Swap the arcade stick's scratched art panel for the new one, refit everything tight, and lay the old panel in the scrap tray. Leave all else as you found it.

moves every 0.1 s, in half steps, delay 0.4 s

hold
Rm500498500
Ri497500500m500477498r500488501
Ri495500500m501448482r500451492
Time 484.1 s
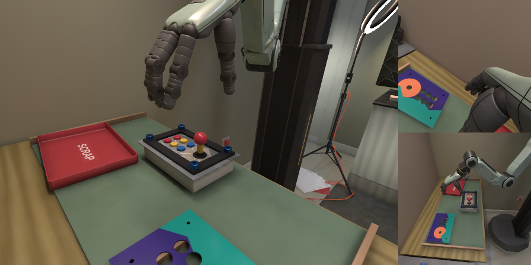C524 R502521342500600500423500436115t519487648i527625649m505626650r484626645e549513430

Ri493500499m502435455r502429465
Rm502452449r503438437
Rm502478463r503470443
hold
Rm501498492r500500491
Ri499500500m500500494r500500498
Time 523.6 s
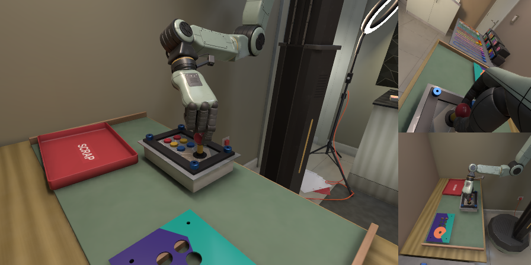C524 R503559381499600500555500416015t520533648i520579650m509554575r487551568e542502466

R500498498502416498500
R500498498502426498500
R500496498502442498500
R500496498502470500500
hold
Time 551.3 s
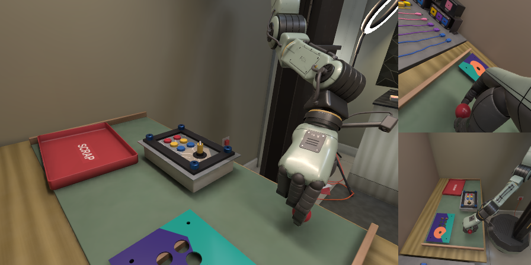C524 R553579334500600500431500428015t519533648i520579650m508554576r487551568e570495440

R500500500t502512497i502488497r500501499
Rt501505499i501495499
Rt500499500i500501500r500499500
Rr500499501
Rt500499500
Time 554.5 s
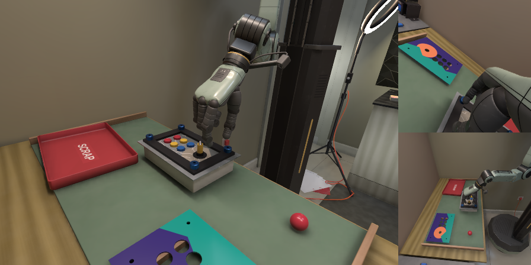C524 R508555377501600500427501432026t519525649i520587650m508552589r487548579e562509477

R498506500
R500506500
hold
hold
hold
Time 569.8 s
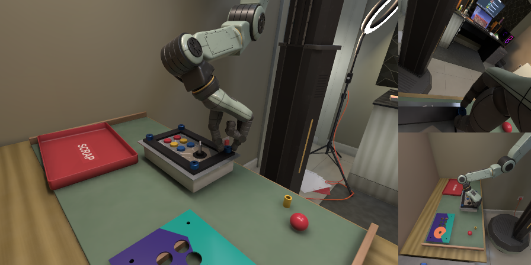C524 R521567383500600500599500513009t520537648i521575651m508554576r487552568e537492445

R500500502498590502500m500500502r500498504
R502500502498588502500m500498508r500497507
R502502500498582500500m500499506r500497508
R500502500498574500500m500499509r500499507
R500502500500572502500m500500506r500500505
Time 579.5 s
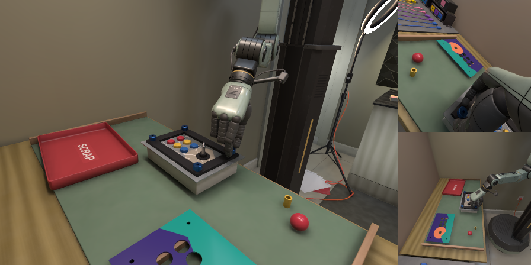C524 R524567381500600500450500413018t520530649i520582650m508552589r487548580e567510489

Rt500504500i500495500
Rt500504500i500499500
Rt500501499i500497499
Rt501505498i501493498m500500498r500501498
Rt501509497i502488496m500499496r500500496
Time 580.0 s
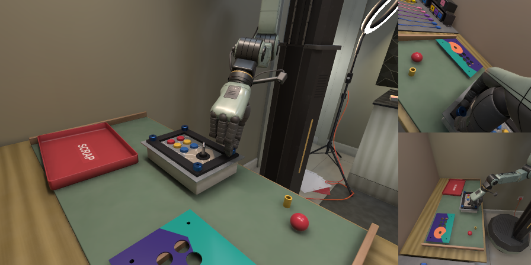C524 R524567381500600500450500413008t519537649i521575651m508552589r487548580e567510489

Rt501511497i502488496
R500500500500498500500m500500496r500500496
R500500500500492500500m500500496r500500497
R500498502500484500500m500500496r500500497
R500498502500468500500m500500496r500500497
R500500500500454500500
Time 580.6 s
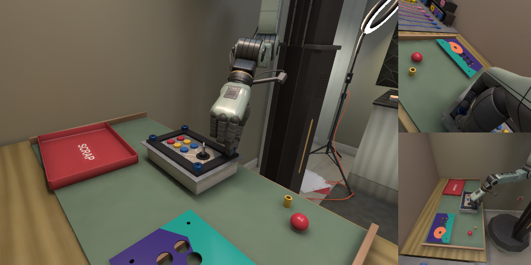C524 R524567380500600500451500413006t520538648i521573650m508551585r487548576e567510489

R500500500500448500500m500500496r500501497
R500498500500448500500
R500498500500448500500m500501497r500501497
R500500500500444500500
R500500500500438498500
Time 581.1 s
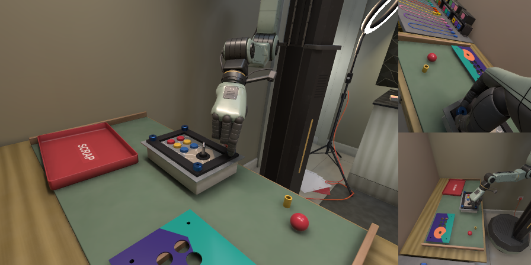C524 R524567380500600500487500401006t520538648i521574650m508552579r487549571e565510487

R500500502502434498500m500501498r500502499
R500500500502432500500
R500500500500426500500
R500498502500420500500
R500500500502416500500
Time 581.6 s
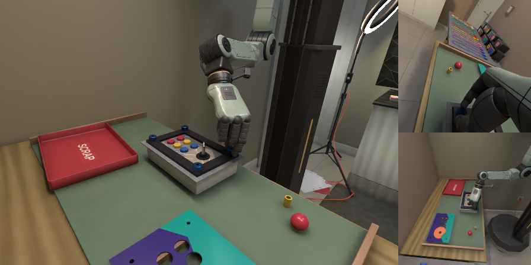C524 R524567380500600500544500410006t520538648i521574650m508553576r487551568e557508477

R500500500502412500500
R500498500502410500500
R500498500502412500500
R500500500502414500500
R500498500502422500500
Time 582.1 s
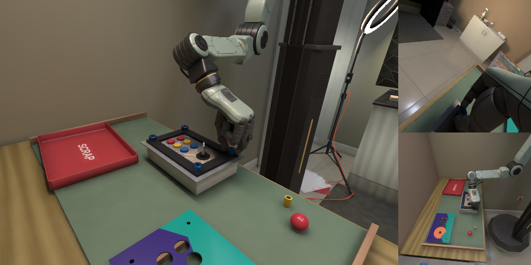C524 R524567381499600499595500469006t520538648i521574650m508554575r487552568e543500458

R500498500500438500500
R500498500500464500500
hold
hold
R500500500500502502500t500508498i501492498
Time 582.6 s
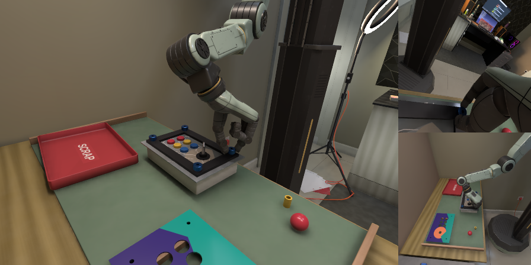C524 R524567380500600499594500535007t520538648i521573650m508554575r487552568e537487438

R500500500500506502500t500503499i500497499
R500500502500512500500t500499500i500501500
R500500502500522500500
R500500500500542500500t500499500i500501500
R500500500500562500500i500501500
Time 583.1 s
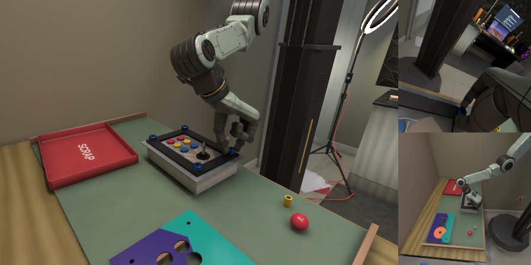C524 R524567380499600500592501539007t520538648i521574650m508554575r487552568e537487437

R500500502500576500500t501498500i500502500
R500500502498586500500
R500500502498590500500m500500501r500500501
R500500500498590500500t500499500i500501500m500499506r500498505
R500500500498588500500i499501500m500499510r500499506
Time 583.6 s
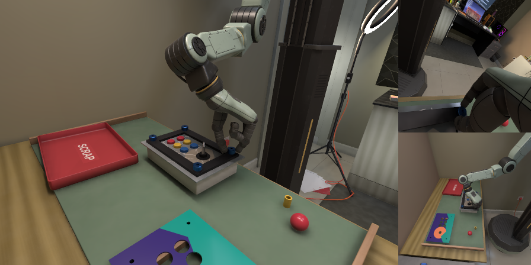C524 R524567380499600501600501493010t520536648i521576650m508554575r487552568e539495448

R500500500498584500500i499501500m500499510r500499506
R500502500498580500500r500499506
R500502500498574502500i500501500m499499504r500498505
R500500502500568502500m499500503r500499504
R500500500500564502500
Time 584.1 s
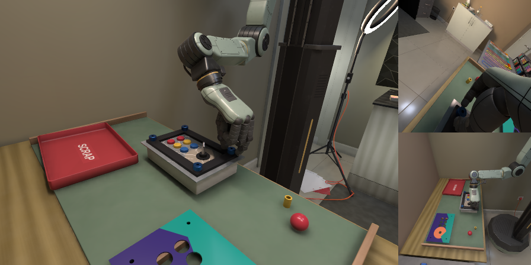C524 R524566380500600501554501416012t520534648i520578650m509552585r487550574e552506471

R500500500498560502500m500501502r500500501
R502500500498554502500
R500500500500550502500
R500502500500550502500
R500500500500550500500
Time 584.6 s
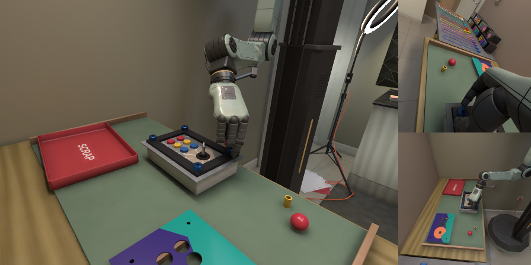C524 R524567381501600501494501400013t520534648i521579650m508552589r487549579e563509484

R500500500500550500500
R500500500500550502500
R500500500500550502500
R500500500500552500500
R500500500500554500500
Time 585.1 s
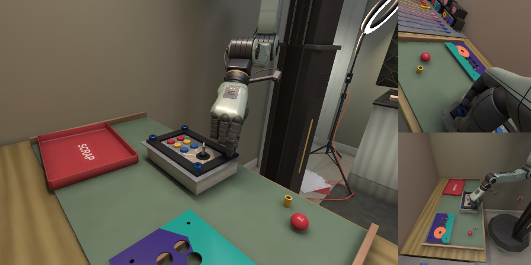C524 R524567381501600500448501414013t520534648i521579650m508552590r487549579e567510489

R500500500500556500500
R500500498500558500500
R500500498502562500500
R502502500502570500500
R502502500502574500500
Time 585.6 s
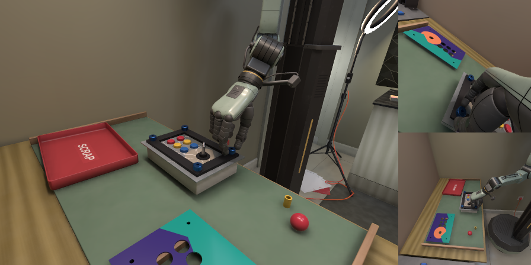C524 R524567381500600500415500447013t520534648i521579650m508552590r487549579e567510485

R500500498502578500500
R500500498502584498500
R500500500502580498500
R500500500502572500500
R500500500502552498500
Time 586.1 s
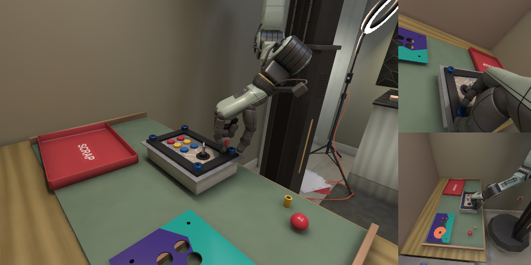C524 R524567381500600499401500512013t520534648i521579650m508552590r487549579e565507467

R500498500502522498500
hold
hold
hold
Rt499502500i500497500
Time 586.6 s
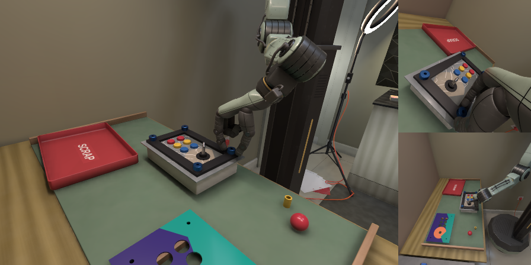C524 R524567380500600500421500562013t520534648i521579650m508552590r487549579e563500450

R500502500500496500500t499504500i500496500
R500500500500492500500i500496500
R500500502500490500500t500503500i500495500
R500500502500480500500t500500501i500495500
R500500502500466500500t500498500i500498500
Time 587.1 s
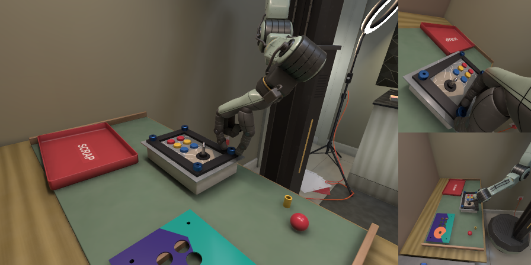C524 R524567380500600500420500560009t519536648i521577650m508552590r487549579e563500450

R500500500500446500500t500504499i500496499m500500499
R500500500498428500500t501510497i502492497m500500496r500500497
R500500500498420500500t501513497i502487496r500500496
R500500502498420500500m500500496
R500500500498424500500t500512497m500500496r500500497
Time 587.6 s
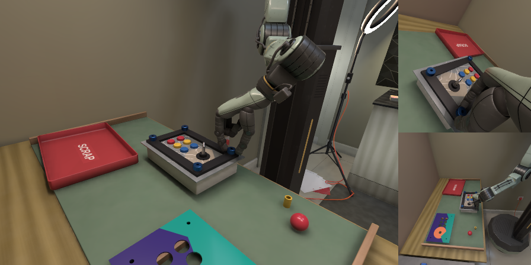C524 R524567381500600501407500536009t520536649i521575651m508552590r487549579e564504459

R500500500498430500500m500500496r500500497
R500500500498436500500i502487496m500500496r500500497
R500500500498438500500m500500496r500501497
R500500500498442500500m500500496r500501497
R500500502498448500500
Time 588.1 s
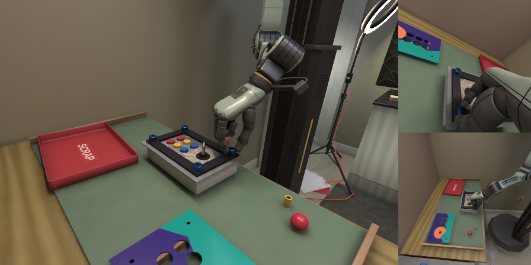C524 R524567381500600501407500464006t520538648i521574650m508553583r487549574e566509480

R500500500500450498500m500500497r500501497
R500500500500450498500
R500500500498450498500m500501498r500501498
R500500500498450500500
R500500502500450500500m500501499r500501499
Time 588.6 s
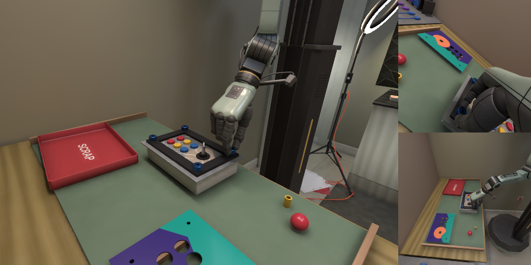C524 R524567380500600501443501418006t520538648i521574650m508553578r487550569e567510488

R500500500500450500500
R500500500500450500500
R500500502500446498500
R500500500500442498500
R500500500502440500500
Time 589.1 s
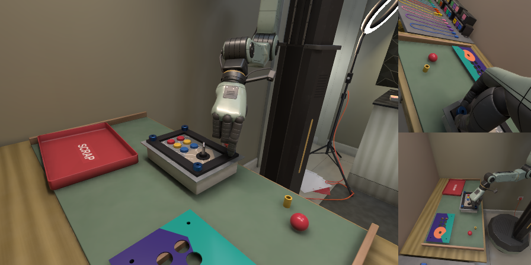C524 R524567380499600500488500401007t520538648i521574650m508554576r487551568e565510487

R500500500502436500500
R500500502500430500500
R500500502500424500500
R498500500502420500500
R498500500502416500500
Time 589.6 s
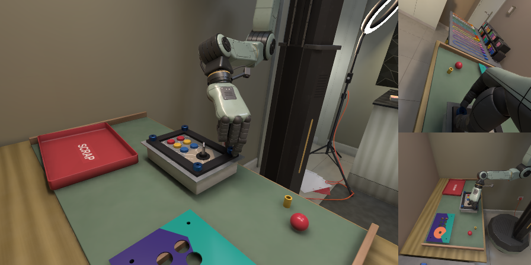C524 R524567380500600500539500408007t520538648i521574650m508554576r487551568e557508477

R500500500502414500500
R500500500502412500500
R500500500502412500500
R500500500502416500500
R500500500502426500500
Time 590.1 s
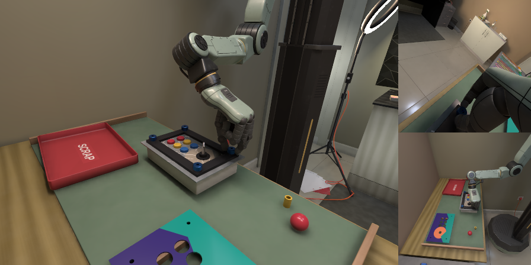C524 R524567381499600499593501462007t520538648i521574650m508554576r487551568e543500458

R500500500500448500500
R500500500500476500500
hold
hold
Rt500509497i502490497
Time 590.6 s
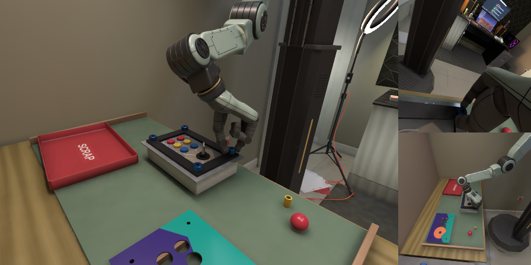C524 R524567380500600499595500532007t520538648i521574650m508554576r487551568e537488439

R500500500500504500500t500503499i501496499
R500500502500514500500t500499500i500501500
R498500502500524500500
R498500500500542500500
R500500500500560500500t501499500i500501500
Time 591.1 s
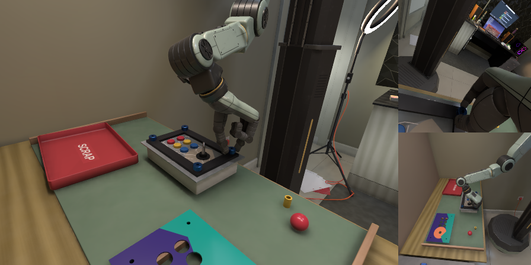C524 R524567380500600500594500534007t520538648i521574650m508554576r487551568e537488438

R500500500500574500500t500497500i499502500
R500500500498584500500i499503500
R500500502498588500500t500498500
R500500502498590500500m500500502r500499502
R500500500498588500500m500498505r500499506
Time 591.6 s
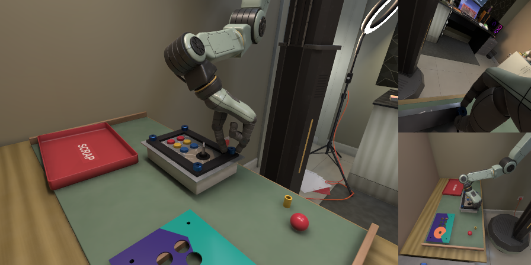C524 R524567380500600501599500487011t520536649i521576650m508554576r487551568e540495450

R502502500500582500500m500499509r500497508
R502502500500576502500m500499505r500498508
R500502500498570502500m500500503r500499506
R500500500498564502500m500500503r500500504
R500500500500560502500
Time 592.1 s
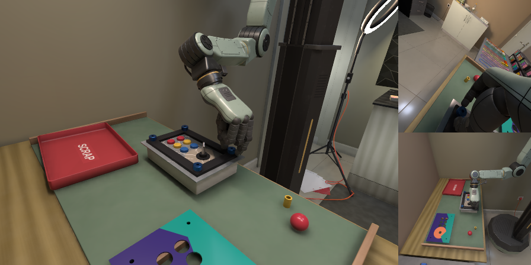C524 R524567381501600501551501414013t520534649i520579650m508552582r487549574e553506472

R500500500500558502500
R500500500498554502500m500500503
R500502500498552502500
R500502500500550502500m499500503
R500500500500548502500
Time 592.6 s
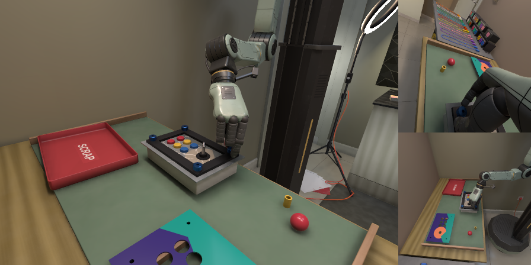C524 R524566381501600501498501400013t520534649i520579650m508552586r487549579e563510484

R500500500500550500500
R500500500500550500500
R500500500500550502500
R500500498500552502500
R500500498500554500500
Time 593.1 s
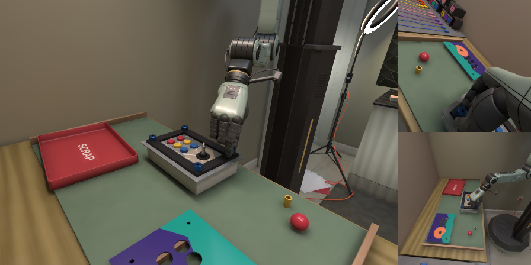C524 R524567381501600500447500415013t520534649i520579650m508552589r487549579e567510489

R500500500500556500500
R502500500502558500500
R502500500502564498500
R500500498500570500500
R500500498502574500500
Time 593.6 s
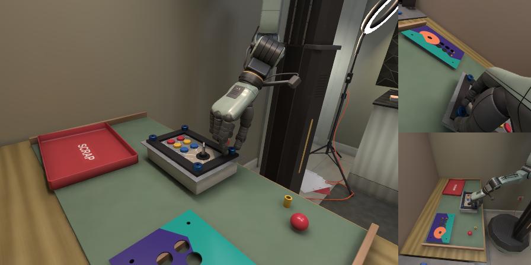C524 R524567381500600500414500448013t520534649i520579650m508552589r487549579e567510484

R500502500502580498500
R500502500502584498500
R500500500502580500500
R500498500502572500500
R500498500502552498500
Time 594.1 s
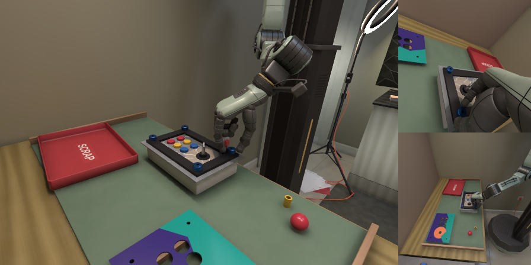C524 R524567381500600499401500514013t520534649i520579650m508552589r487549579e565506466

hold
R500500502502504498500
hold
hold
Rt500503500i501495500
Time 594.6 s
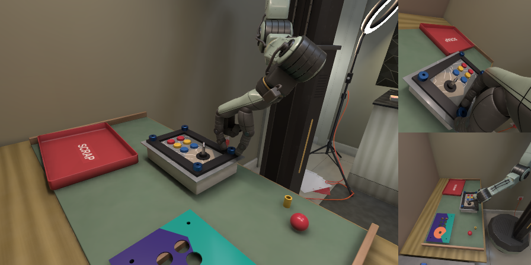C524 R524567380499600500423500564013t520534649i520579650m508552589r487549579e563500449

R500502498500496500500t500504500i501494500
R500500500500492500500t500504500i501494500
R500500502500490500500t500499500i501494500
R500500502500480500500t500502500i500496499
R500500500500466500500t500507498i501492497m500500498r500500498
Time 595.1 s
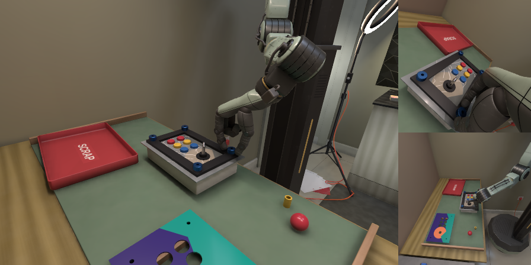C524 R524567381500600500422500563009t520536649i521576651m508552589r487549579e563500449

R502500500500444498500t501513497i502489496m501500496r500500496
R502500500500428500500t501513496i502488496
R500500500498422500500t501513497i502487496m500500496r500500496
R500500502498420500500m500500496r500500497
R500500502498422500500m500500496r500500497
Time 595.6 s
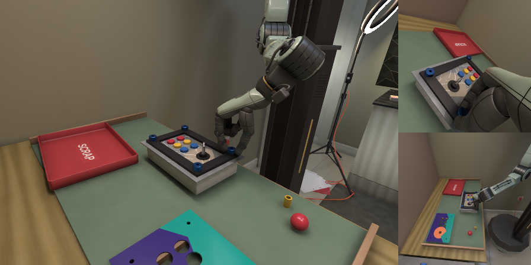C524 R524567381501600501405500531006t520537648i522573650m508552587r487549577e564504458

R500500500498430500500m500500496r500501497
R500500502498436500500
R500500502498438500500t500512496m500500496r500501497
R500500502498442500500
R500500502498446498500m500500497r500501497
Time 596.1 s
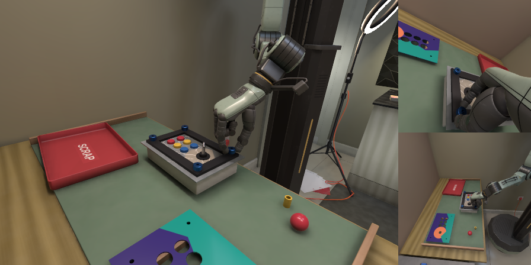C524 R524567381500600501406501466006t520538649i521573650m508553581r487549572e566509479

R500500502498448498500m500501498
R500500502500450500500
R500500502500450500500t500511497m500501499r500501499
R500500502500450498500
R500500502500450498500
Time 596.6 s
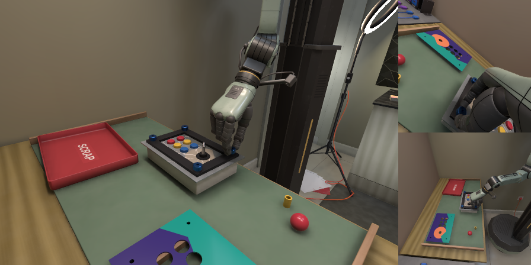C524 R524567381500600500438500421006t520538648i521573650m508553577r487551568e567510488

R500500502500450498500
R500500502500450498500
R500500502500446498500
R500498502500442498500
R500500502502440498500
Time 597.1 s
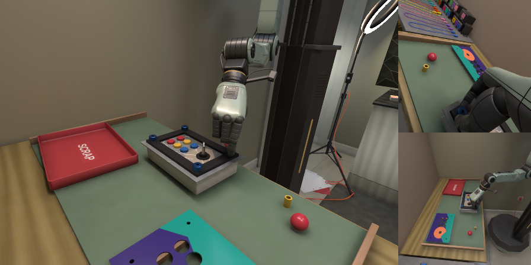C524 R524567380499600500486500401007t520538648i521573650m508554576r487551567e565510487

R500500502502438498500
R500500502502430498500
R500500502502424498500
R498498502502420498500
R498498502502416498500
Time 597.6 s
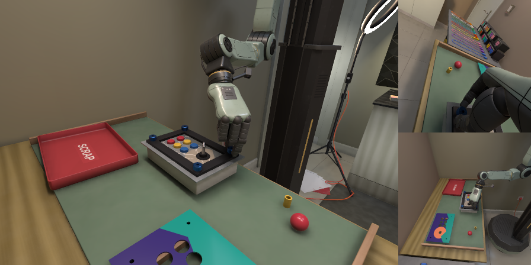C524 R524567380499600500536500407007t520538648i521573650m508554576r487551567e558508478

R498500502502412498500
R498498500502410498500
R498498500504410500500
R498498500504414500500
R498498502502426500500
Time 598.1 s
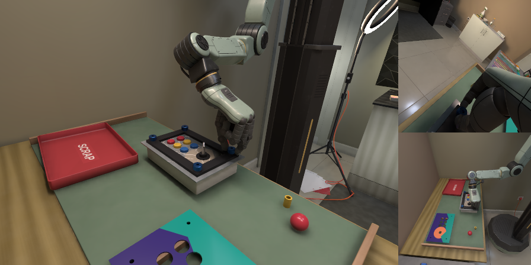C524 R524567381499600499592501460006t519538648i521573650m508554576r487551567e544501458

R498498500502444500500
R500498500502472500500
hold
hold
hold
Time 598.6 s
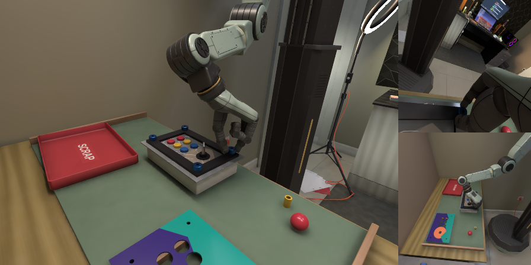C524 R524567380500600499594500534007t520538648i521573650m508554576r487551567e538488439

Rt501507499i501492498
R498498500500504500500t500501500i500499500
R498498500500512500500t500499500i500501500
R500500502500522500500
R500500502500542500500t500499500i500500499
R500500502500562500500t500499500i500501500
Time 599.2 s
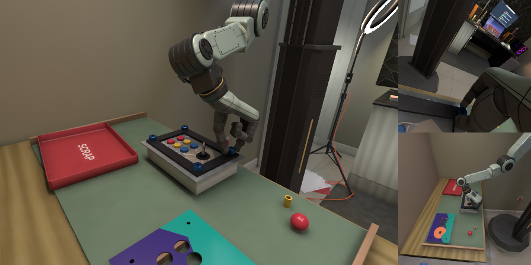C524 R524566381500600500594500533007t519538649i521574651m508554576r487551567e537488438

R500500500500576500500t500497500i499503500
R500502500500584500500i499503500
R500502502498588500500
R500500502498590500500i500502500m500498504r500498505
R500500500498586500500i500501500m500497506r500499506
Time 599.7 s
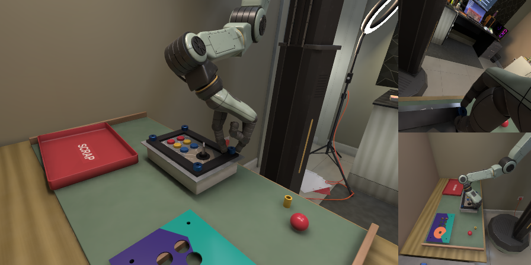C524 R524566381499600500600501495010t519536649i521576650m508554576r487551567e540496450

R500502500498580500500m500500507r500500508
R502502500498576502500m500500505r500499507
R502502500500572502500
R500500502500564502500m500500503r500498504
R500500500498560502500m500500503
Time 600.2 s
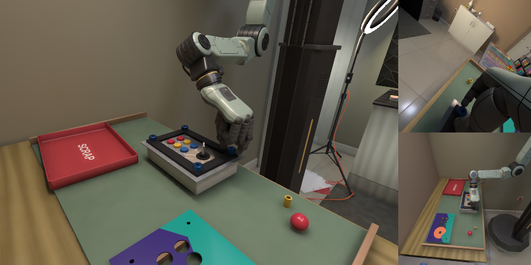C524 R524566381500600501563500422013t519533649i520579650m508551580r487550572e552506472

R500502500498558502500
R500502500500554502500m500500503
R500500500500550502500
R502500500500550500500m499500503
R502502500500550500500m499501502
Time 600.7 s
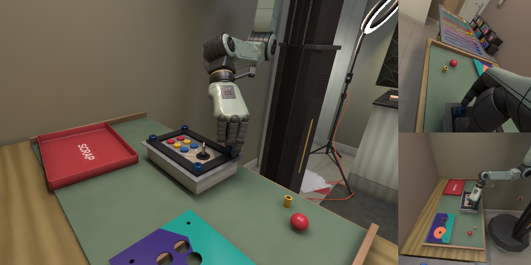C524 R524566381500600500498500400013t519533649i520580650m508552586r487548579e563510485

R500502500500550502500
R500500500500550502500
R500500500500550500500
R500500498500550500500
R500500500500554500500
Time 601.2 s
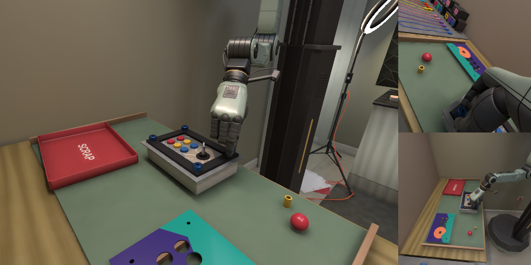C524 R524567381500600500455501411014t519533649i521580650m508552589r487548580e567510489

R500500500500558500500
R500500500500558500500
R500500498502562500500
R500500498502570500500
R500500498502576500500
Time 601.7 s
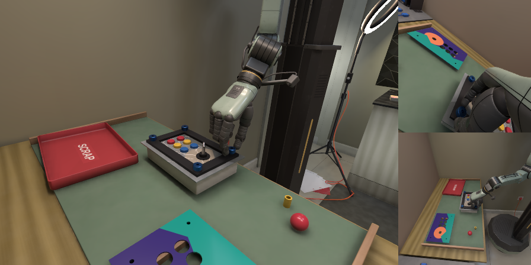C524 R524567381500600500414500449014t519533649i521580650m508553590r487548580e567510484

R502500500502580500500
R502500500502584498500
R500500500502580498500
R498500500502570500500
R500500500502550498500
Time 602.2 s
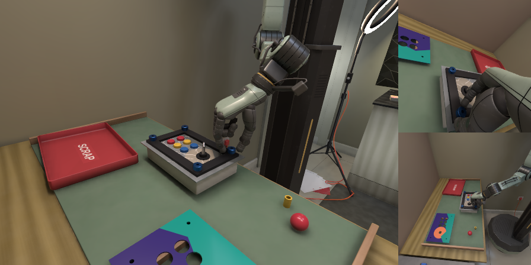C524 R524567381500600499400500507014t519533649i521580650m508553590r487548580e565506466

R500498500502524498500
hold
hold
hold
R500502500500496500500t500503500i500495500
